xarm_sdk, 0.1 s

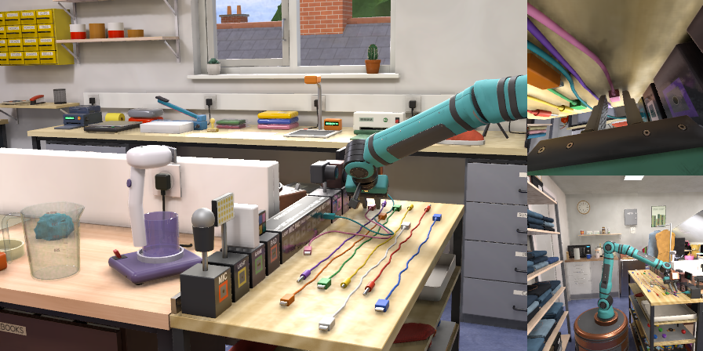R 723 -155 17, 29 -64 -71, 91 42 0, 27. Base. Camera -344 1385 471, 68 -70 -19, -72 -69 -3
arm.set_servo_cartesian([722.6, -155.0, 17.1, -179.9, 45.0, 114.7])
arm.set_gripper_position(209)
base.move(0.0, 0.0, 0.0)

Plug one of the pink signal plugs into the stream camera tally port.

arm.set_servo_cartesian([722.6, -155.5, 16.6, -179.8, 45.0, 114.7])
arm.set_gripper_position(0)
